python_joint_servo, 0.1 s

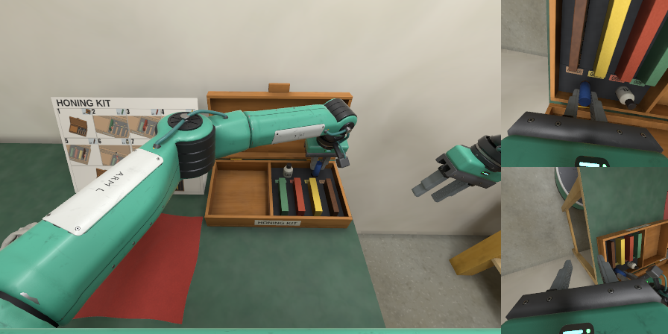R joints 73 88 -75 118 -74 78 -150, 440 -409 994, 0 35 -94, 2 94 35, 49. L joints 81 -17 -97 49 -101 78 -112, 633 -218 874, 13 -1 -99, 1 100 0, 21. Torso joints 646. Base. Head 0 48. Camera 133 -4 1434, 66 0 -75, 0 -100 0
right.servo_j([1.277, 1.527, -1.307, 2.063, -1.293, 1.368, -2.626])
right.gripper.move(0.049)
left.servo_j([1.407, -0.293, -1.689, 0.863, -1.767, 1.357, -1.958])
left.gripper.move(0.021)
torso.move(0.646)
base.move(0.000, 0.000, 0.000)
head.move(0.000, 0.846)

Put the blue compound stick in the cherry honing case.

left.servo_j([1.400, -0.297, -1.694, 0.854, -1.770, 1.350, -1.962])
left.gripper.move(0.015)
